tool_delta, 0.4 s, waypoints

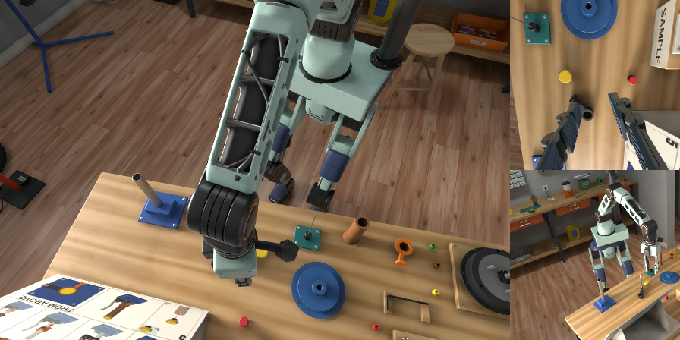R -50 591 128, 0 100 0, 6 0 -100, 44. Base. Camera 1574, -4 86 51, 100 5 0

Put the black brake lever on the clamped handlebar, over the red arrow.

R471448499500501462500 B500500500
